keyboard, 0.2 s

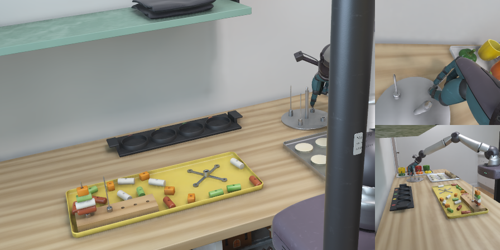R 378 629 1503, -24 97 9, 33 -1 95, 2, tips 15 35 124, 16 60 125, 7 44 68, -10 41 60, -21 41 54. Base. Camera 1498, -4 41 91, 100 9 0

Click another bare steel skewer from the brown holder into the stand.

> f6 x2
